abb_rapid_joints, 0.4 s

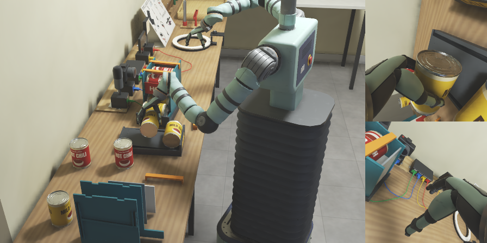R joints 82 67 -78 110 -143 76 -131, 528 -205 272, 0 0 -100, 100 0 0, 81, tips 13 -10 103, 18 89 104, 3 90 105. L joints 28 24 -19 96 40 -135 75, 475 324 116, -32 45 -83, -91 -38 14, 69, tips 13 0 105, 17 -83 106, 3 -80 106. Torso joints 332. Base. Camera -468 1732 1177, 41 -74 -53, -88 -48 -1
T_ROB_R: MoveAbsJ [81.6,67.2,-78.1,109.9,-143.1,76.0,-131.1], vmax, fine, tool0;
T_ROB_R: g_MoveTo 80.6;
T_ROB_R: Set_thumb [12.6,-10.3,103.3];
T_ROB_R: Set_index [17.8,89.0,104.3];
T_ROB_R: Set_middle [3.4,89.6,105.3];
T_ROB_L: MoveAbsJ [27.9,24.4,-19.1,95.7,39.8,-135.1,75.5], vmax, fine, tool0;
T_ROB_L: g_MoveTo 69.3;
T_ROB_L: Set_thumb [13.5,0.2,104.6];
T_ROB_L: Set_index [17.0,-83.1,106.1];
T_ROB_L: Set_middle [3.0,-80.2,105.8];
Set_torso [331.6];
Set_base [0.0,0.0,0.0];

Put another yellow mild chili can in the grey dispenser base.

T_ROB_R: MoveAbsJ [81.5,67.3,-78.1,110.0,-143.1,76.0,-131.1], vmax, fine, tool0;
T_ROB_L: MoveAbsJ [27.0,25.8,-23.4,91.2,36.1,-126.3,75.4], vmax, fine, tool0;
T_ROB_L: g_MoveTo 53.8;
T_ROB_L: Set_thumb [16.2,-52.8,90.4];
T_ROB_L: Set_index [17.0,-58.1,108.1];
T_ROB_L: Set_middle [3.4,-61.3,104.2];
Set_base [-0.2,-0.1,0.0];
